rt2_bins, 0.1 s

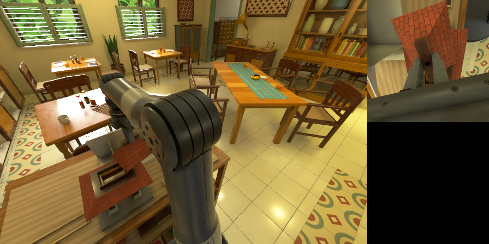R 486 18 324, 1 0 -100, -97 -25 0, 18. Base. Camera 11 102 719, 65 -48 -59, -59 -80 0

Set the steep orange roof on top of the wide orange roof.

0 125 146 128 129 129 117 254 128 128 128
